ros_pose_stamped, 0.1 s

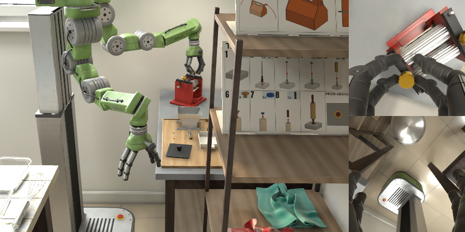R 315 -492 87, 0 0 -100, -76 -65 0, 126, tips 18 -74 147, 18 74 147, -18 74 147, -18 -74 147. L 560 436 172, 6 -13 -99, -93 -37 -1, 16, tips 18 16 147, 18 -16 146, -18 -18 148, -18 19 148. Base. Camera 429 -1801 869, 1 92 -40, 100 0 2
right_pose: {position: {x: 0.3152, y: -0.4921, z: 0.0873}, orientation: {x: 0.908, y: -0.419, z: 0.002, w: 0.001}}
right_gripper: {position: 0.1261}
right_thumb: {thumb_x: 0.0184, thumb_y: -0.0739, thumb_z: 0.1467}
right_index: {index_x: 0.0184, index_y: 0.0737, index_z: 0.1467}
right_middle: {middle_x: -0.0184, middle_y: 0.0737, middle_z: 0.1467}
right_ring: {ring_x: -0.0184, ring_y: -0.0737, ring_z: 0.1467}
left_pose: {position: {x: 0.5601, y: 0.4359, z: 0.1721}, orientation: {x: 0.824, y: -0.562, z: 0.063, w: 0.036}}
left_gripper: {position: 0.0161}
left_thumb: {thumb_x: 0.0184, thumb_y: 0.0162, thumb_z: 0.1468}
left_index: {index_x: 0.0184, index_y: -0.0159, index_z: 0.1464}
left_middle: {middle_x: -0.0184, middle_y: -0.0184, middle_z: 0.1476}
left_ring: {ring_x: -0.0184, ring_y: 0.0190, ring_z: 0.1475}
base: {forward: 0.0000, left: 0.0000, turn_left: 0.000}

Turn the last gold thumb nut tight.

right_pose: {position: {x: 0.3152, y: -0.4924, z: 0.0872}, orientation: {x: 0.908, y: -0.419, z: 0.002, w: 0.000}}
right_index: {index_x: 0.0184, index_y: 0.0736, index_z: 0.1467}
right_middle: {middle_x: -0.0184, middle_y: 0.0736, middle_z: 0.1467}
right_ring: {ring_x: -0.0184, ring_y: -0.0736, ring_z: 0.1467}
left_pose: {position: {x: 0.5518, y: 0.4342, z: 0.1717}, orientation: {x: 0.652, y: -0.754, z: 0.051, w: 0.051}}
left_gripper: {position: 0.0160}
left_thumb: {thumb_x: 0.0184, thumb_y: 0.0160, thumb_z: 0.1471}
left_index: {index_x: 0.0184, index_y: -0.0158, index_z: 0.1466}
left_middle: {middle_x: -0.0184, middle_y: -0.0102, middle_z: 0.1451}
left_ring: {ring_x: -0.0184, ring_y: 0.0094, ring_z: 0.1446}
base: {forward: -0.0001, left: -0.0001, turn_left: 0.000}
